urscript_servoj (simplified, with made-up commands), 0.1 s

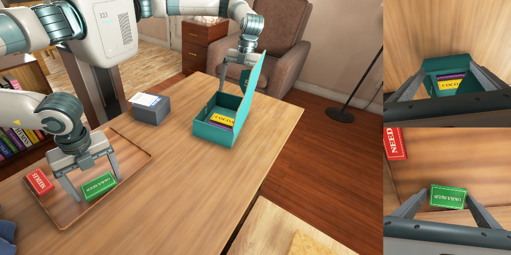R joints 107 80 -120 117 86 -77 59, 454 -487 17, 0 0 -100, 38 93 0, 105. L joints 90 33 -91 93 98 -75 -28, 649 98 88, 1 -27 -96, 100 5 0, 118. Torso joints 565. Base. Camera 839 -640 522, -36 67 -66, 87 49 2
right: servoj([1.8751, 1.4016, -2.1000, 2.0507, 1.5079, -1.3412, 1.0310])
right: rq_move(47)
left: servoj([1.5753, 0.5709, -1.5852, 1.6178, 1.7017, -1.3176, -0.4898])
left: rq_move(19)
set_torso([0.565])
set_base([0.000, 0.000, 0.0000])

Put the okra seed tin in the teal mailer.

right: servoj([1.8759, 1.4001, -2.0991, 2.0486, 1.5113, -1.3427, 1.0295])
right: rq_move(53)
left: servoj([1.5637, 0.5655, -1.5972, 1.6193, 1.6851, -1.3094, -0.4854])
set_torso([0.564])
set_base([0.000, 0.000, 0.0001])
